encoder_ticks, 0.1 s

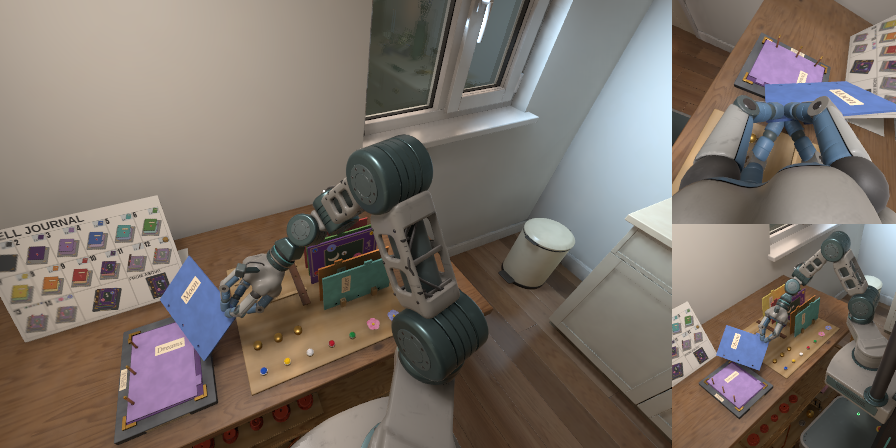R joints 37 -52 29 122 -51 12 52, 460 235 166, -8 76 -64, 94 -16 -31, 5, tips 0 -12 156, 12 0 157, 0 12 156, -12 0 156. Torso joints 579. Base. Camera 18 135 796, 69 -24 -69, -33 -94 0
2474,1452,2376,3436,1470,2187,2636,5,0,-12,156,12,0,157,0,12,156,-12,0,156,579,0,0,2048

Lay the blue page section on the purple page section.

2472,1406,2388,3566,1448,1986,2675,0,0,8,143,-21,0,131,0,-22,130,21,0,132,579,0,0,2048
